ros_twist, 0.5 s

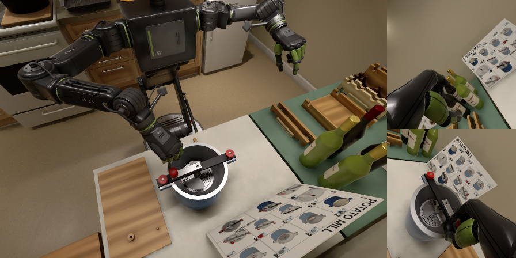R 559 -158 209, 0 0 -100, 85 52 0, 5, tips 15 33 124, 16 62 125, 7 45 63, -10 43 56, -22 42 51. L 475 323 338, 45 11 -89, -89 3 -45, 31, tips 15 -15 124, 16 -78 126, 6 -43 74, -10 -40 66, -21 -39 60. Base. Camera 849 -214 759, -53 24 -81, 41 91 0

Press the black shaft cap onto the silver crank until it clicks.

right_twist: {linear: {x: 0.100, y: 0.121, z: 0.016}, angular: {x: 0.00, y: 0.00, z: 0.00}}
right_gripper: {position: 0.000}
right_thumb: {thumb_x: 0.000, thumb_y: 0.000, thumb_z: 0.000}
right_index: {index_x: 0.000, index_y: 0.000, index_z: 0.000}
right_middle: {middle_x: 0.000, middle_y: 0.000, middle_z: 0.000}
right_ring: {ring_x: 0.000, ring_y: 0.000, ring_z: 0.000}
right_little: {little_x: 0.000, little_y: 0.000, little_z: 0.000}
left_twist: {linear: {x: 0.000, y: 0.002, z: -0.001}, angular: {x: 0.00, y: 0.00, z: 0.00}}
left_gripper: {position: 0.031}
left_thumb: {thumb_x: 0.000, thumb_y: 0.000, thumb_z: 0.000}
left_index: {index_x: 0.000, index_y: 0.000, index_z: 0.000}
left_middle: {middle_x: 0.000, middle_y: 0.000, middle_z: 0.000}
left_ring: {ring_x: 0.000, ring_y: 0.000, ring_z: 0.000}
left_little: {little_x: 0.000, little_y: 0.000, little_z: 0.000}
cmd_vel: {linear: {x: 0.000, y: 0.000}, angular: {z: 0.000}}
